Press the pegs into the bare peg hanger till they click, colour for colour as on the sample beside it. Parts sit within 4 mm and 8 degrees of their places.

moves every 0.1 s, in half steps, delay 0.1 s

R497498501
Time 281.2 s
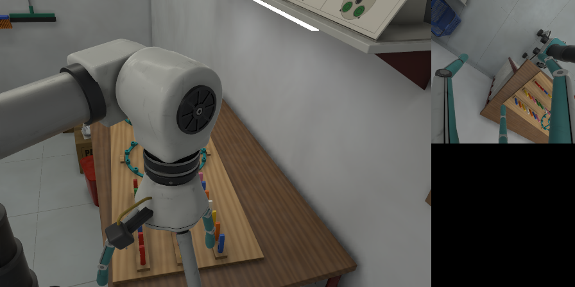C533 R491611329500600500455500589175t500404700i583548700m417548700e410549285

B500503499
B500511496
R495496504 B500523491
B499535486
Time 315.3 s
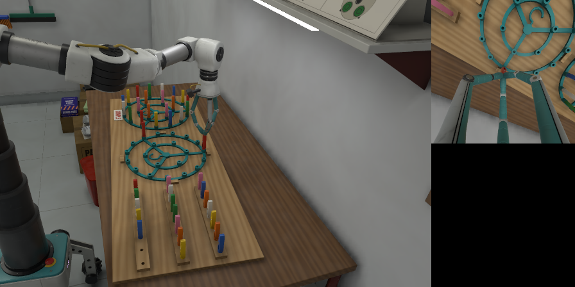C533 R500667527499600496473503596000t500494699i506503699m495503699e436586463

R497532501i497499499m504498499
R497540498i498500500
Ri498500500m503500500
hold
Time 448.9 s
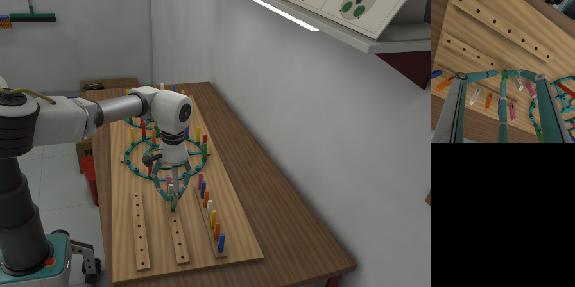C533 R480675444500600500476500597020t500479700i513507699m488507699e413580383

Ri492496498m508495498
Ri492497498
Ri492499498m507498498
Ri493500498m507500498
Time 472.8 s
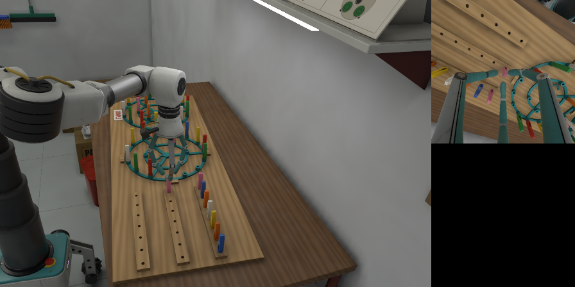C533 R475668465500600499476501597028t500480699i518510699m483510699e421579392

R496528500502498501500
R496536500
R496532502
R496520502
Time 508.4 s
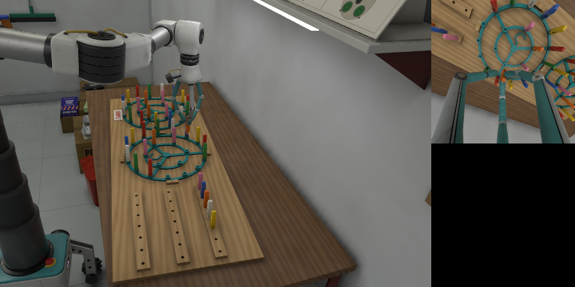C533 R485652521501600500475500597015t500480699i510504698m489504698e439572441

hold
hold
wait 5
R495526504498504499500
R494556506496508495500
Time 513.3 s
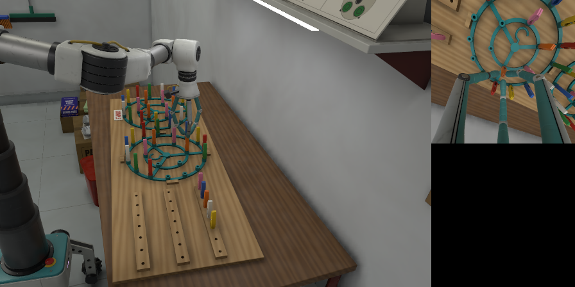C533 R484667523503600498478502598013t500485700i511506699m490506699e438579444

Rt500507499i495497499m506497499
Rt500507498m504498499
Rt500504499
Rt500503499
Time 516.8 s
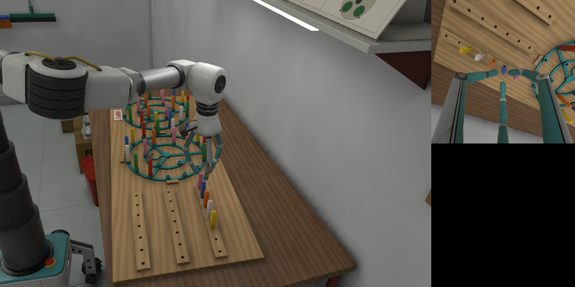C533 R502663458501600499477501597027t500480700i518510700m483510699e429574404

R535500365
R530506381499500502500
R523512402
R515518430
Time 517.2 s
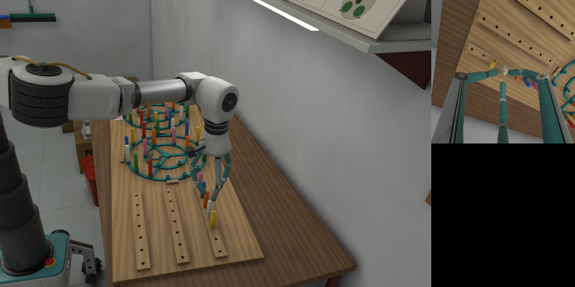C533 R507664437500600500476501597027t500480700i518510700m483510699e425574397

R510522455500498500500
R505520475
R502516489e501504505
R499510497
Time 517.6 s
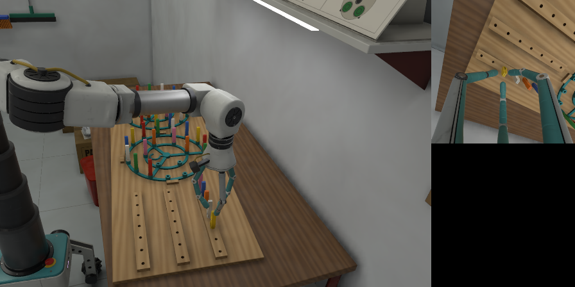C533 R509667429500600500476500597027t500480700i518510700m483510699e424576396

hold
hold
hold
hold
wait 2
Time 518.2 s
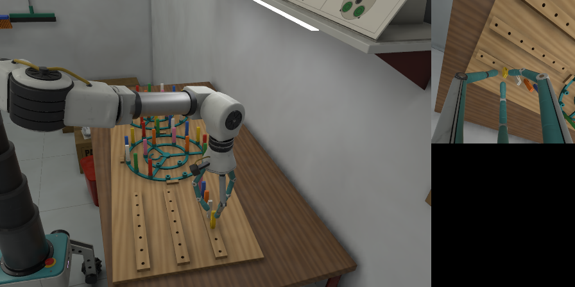C533 R509668429500600500476500597027t500480700i518510700m483510699e425575396

hold
hold
R496494502
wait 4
R496514502500502500500
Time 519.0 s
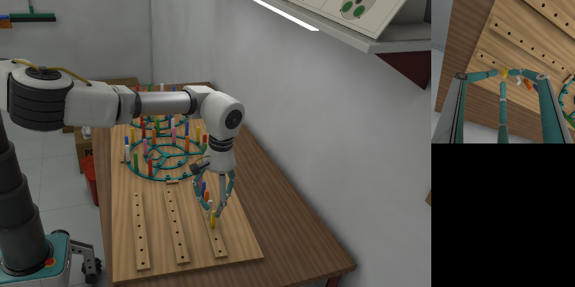C533 R509668429500600500476500597027t500480700i518510700m483510699e425575396

R496530502
R495538504
R496532502
hold
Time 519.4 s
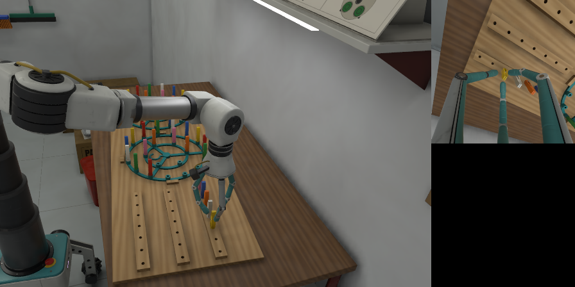C533 R509673429500600500476500597027t500480700i518510700m483510699e425577397

R495508501
hold
hold
hold
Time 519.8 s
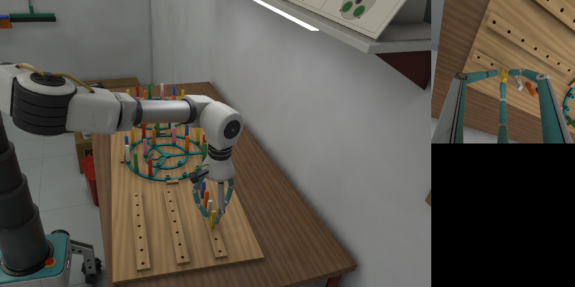C533 R509675429500600500476500597027t500480700i518510700m483510699e425578398

R497496501i496497501m504498501
Ri493496498m507497499
Ri492495498m507496499
Ri491495497m508496498
Rm507496499
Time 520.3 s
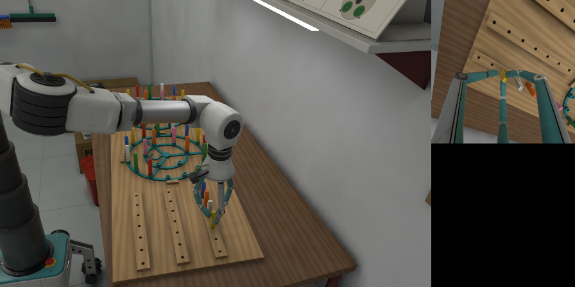C533 R509675429500600500476500597018t500480700i511506698m489506699e425578398

Ri493497498m508497498
Ri493499499
hold
hold
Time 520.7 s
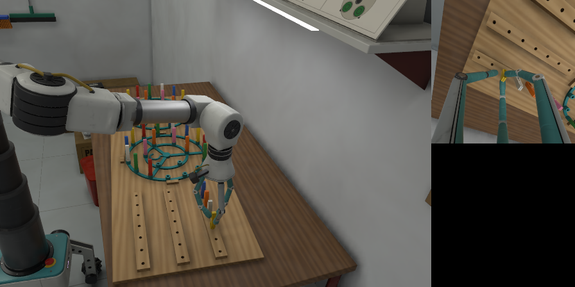C533 R509675429500600500476500597016t500480700i511504699m490504699e425578398

R497478501i493499498
R499456502
R498422503
R492398509e495458485
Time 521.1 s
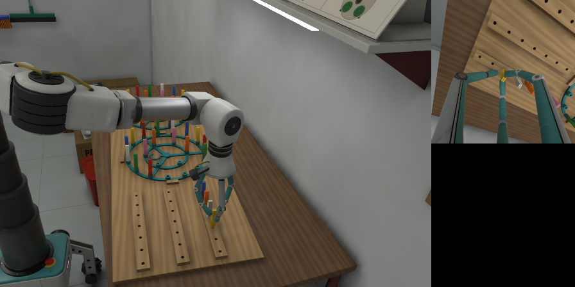C533 R509671429500600500476500597016t500480700i511504699m490504699e425577397

R477388528e494456483
R458394552e492458482
R440422579e490470482
R426452598e494480490
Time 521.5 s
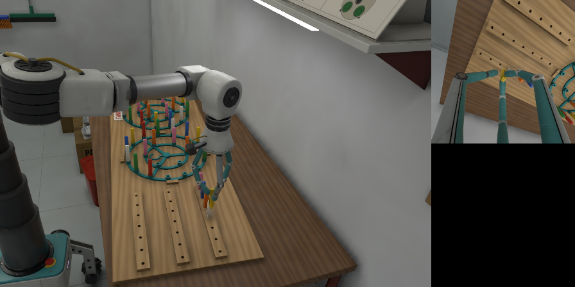C533 R506655434500600500477500597016t500480700i511504699m490504699e423571394

R416478611
R413488616
R412494618502500501500
R412496618
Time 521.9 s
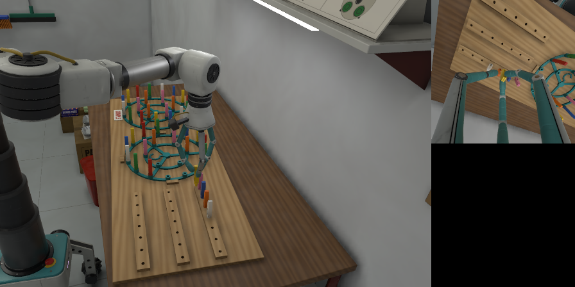C533 R494651451501600499476501597016t500480700i511504699m490504699e423568393

R411498617502498501500
R414498614e518502529
R424498602
R436498585
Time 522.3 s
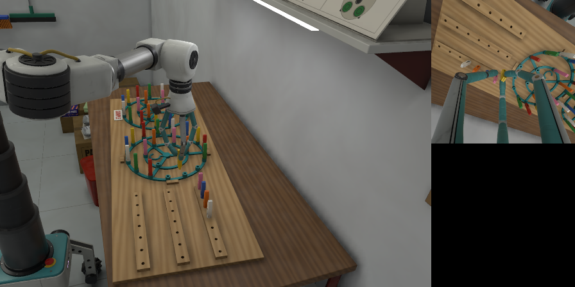C533 R480651470500600500476500597016t500480700i511504699m490504699e425569396

R450498566
R463500548
R475502531
R483502520
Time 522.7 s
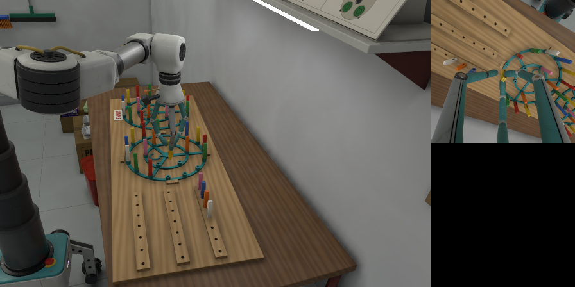C533 R473651480500600500476500597016t500480700i511504699m490504699e428569401

R488500512
hold
hold
hold
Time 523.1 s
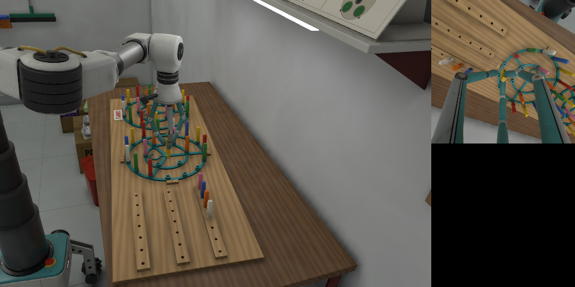C533 R472651482500600500476500597016t500480700i511504699m490504699e428570402

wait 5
R498528508495502501500
R498560511491504504500
R496584511
R498588508e506538522
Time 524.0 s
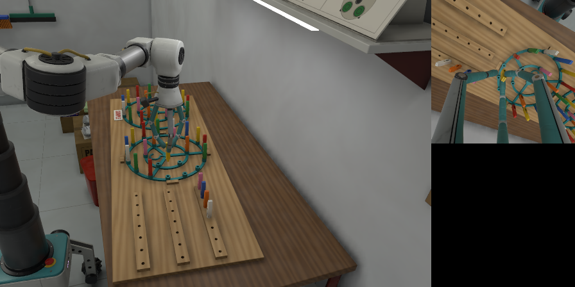C533 R472657483499600498477502597016t500480700i511504699m490504699e429571404

R495572504498502499500e502530513
R496554500
R497538501
R497530501
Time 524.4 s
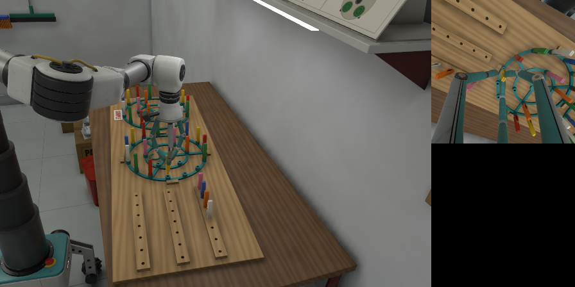C533 R471668483498600496478503597016t500480700i511504699m490504699e430577407

R499522502
R497516501
hold
hold
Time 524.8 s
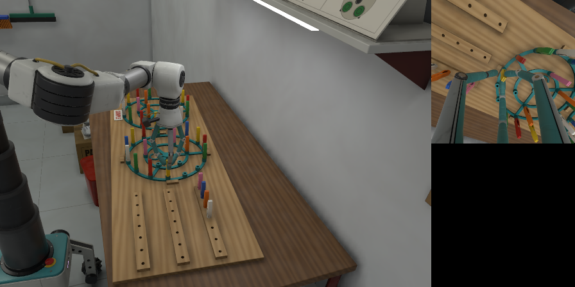C533 R472672483498600496478503597016t500480700i511504699m490504699e430579407

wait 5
R497500501
hold
hold
Ri497500499m504499499
Ri500500501m500500501
Rt500499500i501501500m499501500
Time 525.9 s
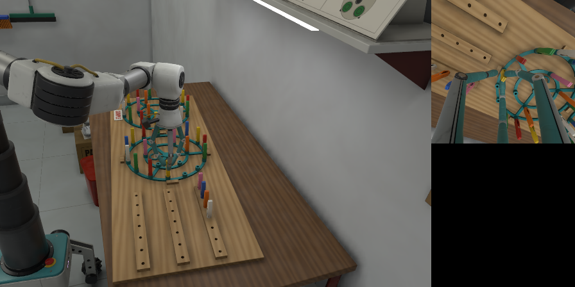C533 R472673483499600496478503597016t500480700i511504699m490504699e430579407

Rt500498500i501501500m499501500
Rt500497500i502501499m498501499
R498494503t500497500i502501500m498502500
R498484503t500499500i503502500m497502500
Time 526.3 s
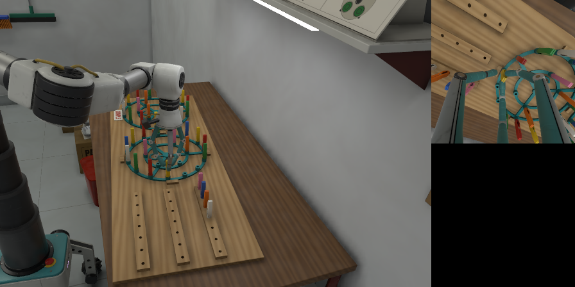C533 R472673483498600496478503597020t500478700i513505699m488505699e430579407

R498470503t500502500i504504500m496504500
R496462502t500503500i504504500
R496462502t500503500m497503501
R495472504
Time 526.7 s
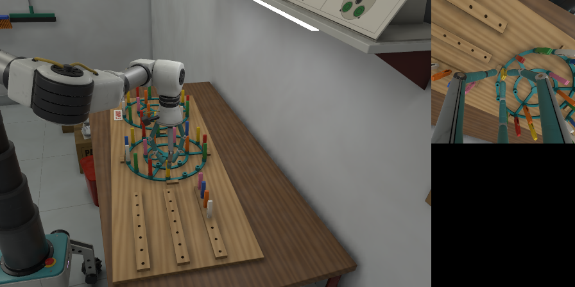C533 R472670483499600496478503597026t500478700i517508699m484509699e430578407

R497482505
Ri500501500
hold
hold
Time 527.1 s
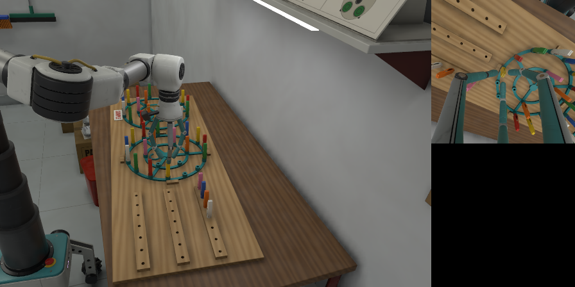C533 R471667484499600496478503597028t500480700i518510699m482510700e430577407

Rt500503501i496498501m505498500
R497498501t500504501i495497501m506497500
Rt500505500i495497500m506497499
Rt500507499i493496499m507496499
Rt500507499i493496499m507496499
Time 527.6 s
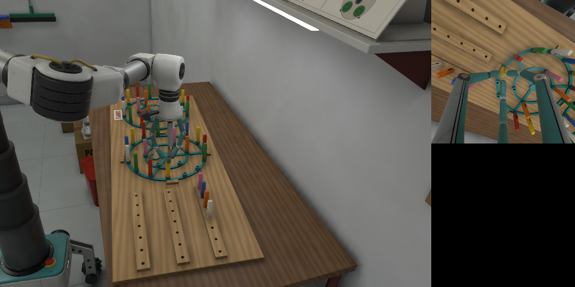C533 R471667484498600496478503597018t500484700i513508700m487507700e430577407

Rt500507499i493496499m506496499
Rt500507499i494497499m505497499
Ri496498499
hold
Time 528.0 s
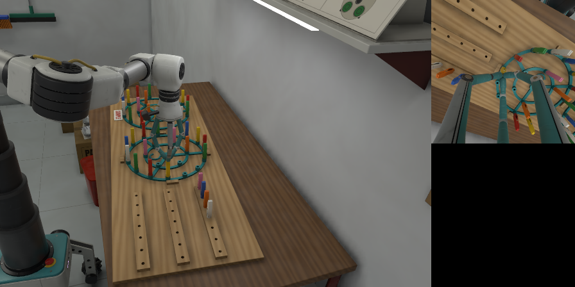C533 R471667484498600496478503597001t500493699i506503699m494503699e430577407

hold
R497502501
R497508501
R497518501
R496526502
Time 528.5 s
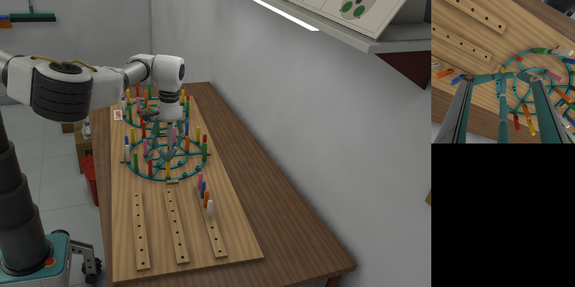C533 R471667483499600496478503597000t500494699i505503699m495503699e430577407

R496532502i496498499m504498499
R496540500i498499500m503499500
R497538498
hold
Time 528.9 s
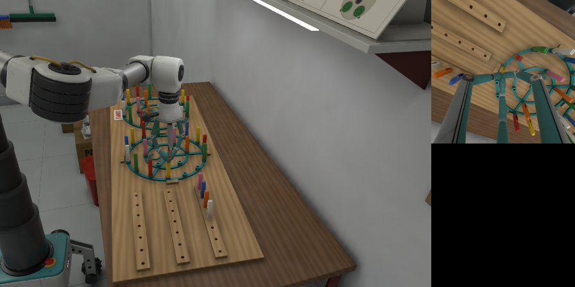C533 R472668484500600497478503597000t500492700i506501697m495501697e430578407

Rt500507498
Rt500508498
hold
hold
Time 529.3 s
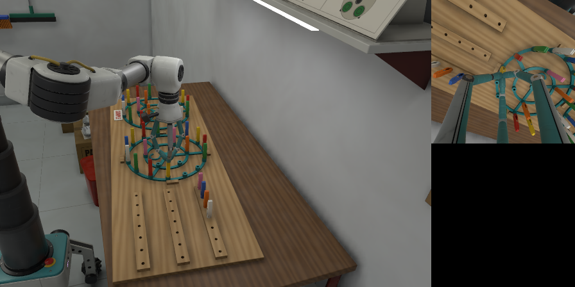C533 R472668484500600497478503597000t500493699i506501697m495501697e430578408

R496508495t500501500i498500501m501500501
R498482492t500499500i500499500m500499500e500484493
R510466478i501500500m499500500e497472485
R529458459t500498500i502500500e492472474
R548460438t500492500i507505501m493504501e487476467
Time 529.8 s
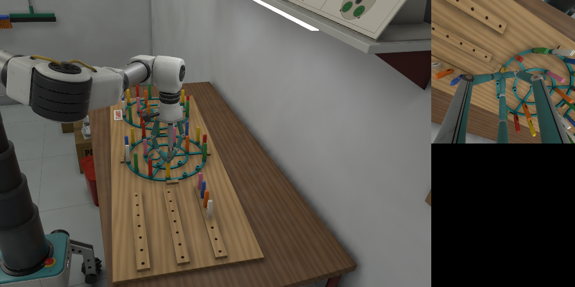C533 R472667483498600496478503597001t500492700i507501697m494501697e430577407

R565476417t500488500i511508502m489508502
R576488406501498498500i509507502
R579496400
R580496399503498499500
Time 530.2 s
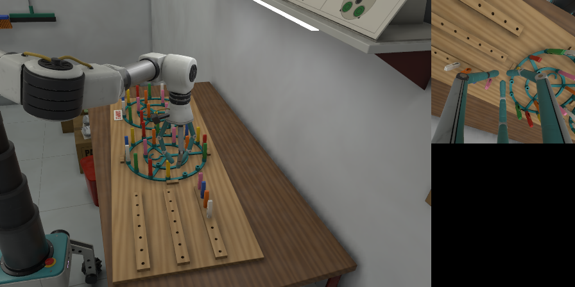C533 R482663471498600496478503597024t500481700i516508699m485508699e428574402

R580498399i500501500m499501500
R581498397501498498500i500501500e494496490
R579502400501498498500
R569506413502498497500
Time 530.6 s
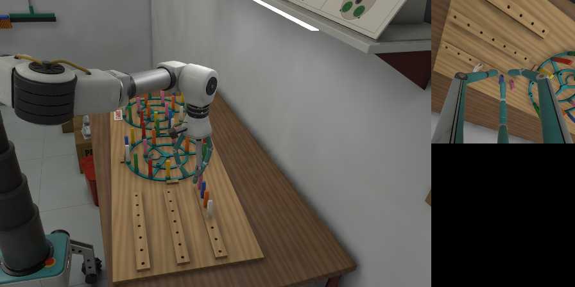C533 R495663455498600498477502597027t500479700i517510699m483510699e426573398

R556512428
R538518451
R524522467501498498500
R512520484
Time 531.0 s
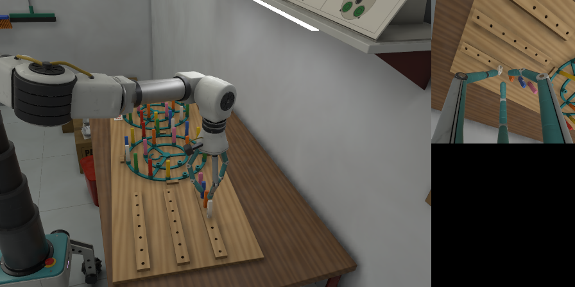C533 R505665442499600499476501597027t500479700i517510699m483510699e426574398

R504516493
R499508497501500498500
hold
hold
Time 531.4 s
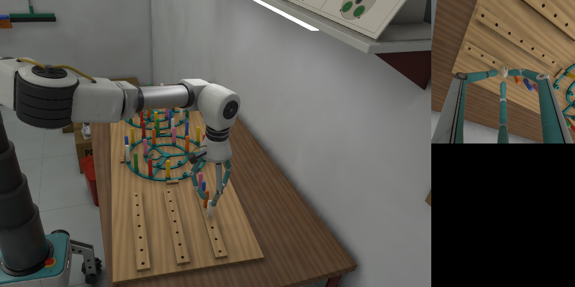C533 R507668439500600500475500597027t500479700i517510699m483510699e426576399

hold
hold
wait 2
R496514502
R495528504
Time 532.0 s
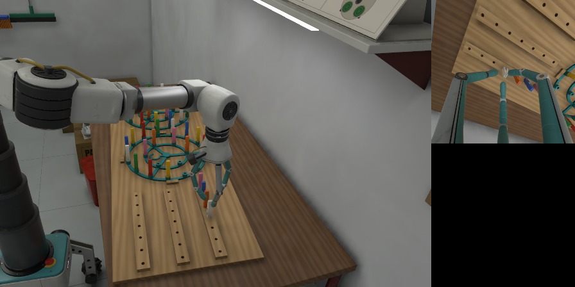C533 R507668439500600500475500597027t500479700i517510699m483510699e426576399

R495536504
R496532502
R496520500
hold
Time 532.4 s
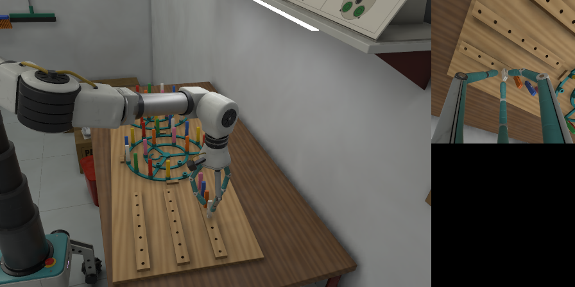C533 R507674440500600500475500597027t500479700i517510699m483510699e426578400

hold
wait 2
Ri493496499m507496499
hold
Ri493496499m507496499
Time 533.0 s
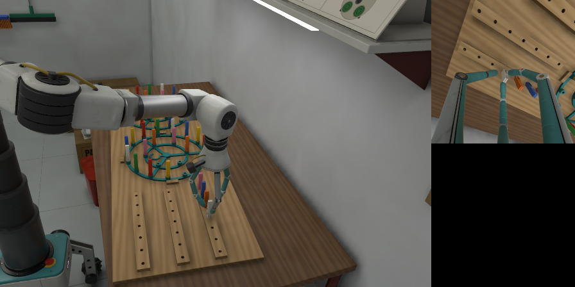C533 R507675440500600500475500597026t500479700i516509699m484509699e426579400

Ri493496499m506496499
Ri492496498m507497499
hold
Ri494499498
